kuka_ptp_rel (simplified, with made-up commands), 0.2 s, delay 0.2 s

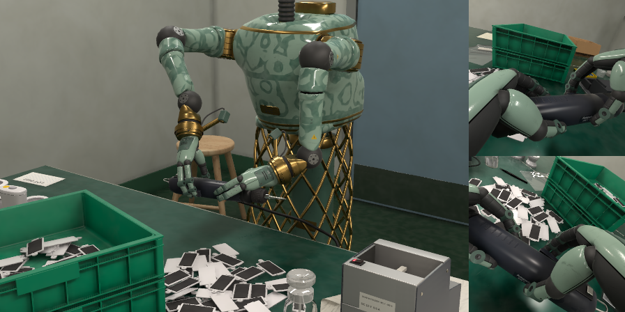R joints 103 2 46 79 72 23 -85, 473 53 114, -13 32 -94, 98 19 -7, 49, tips 12 8 105, 18 71 106, 4 69 106. L joints 103 13 -3 100 -52 67 70, 457 110 113, 17 -85 -50, -98 -17 -5, 31, tips 12 -17 104, 16 -61 105, 2 -59 105. Torso joints 684. Camera 1559 1006 617, -75 -59 -29, -62 79 -1

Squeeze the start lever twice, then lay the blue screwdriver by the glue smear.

R: GRIP(27.9)
R: SET_thumb({thumb_x 2.1, thumb_y 23.9, thumb_z -8.9})
R: SET_index({index_x -0.9, index_y -15.1, index_z -4.0})
R: SET_middle({middle_x 0.0, middle_y -9.2, middle_z -1.9})
L: GRIP(16.0)
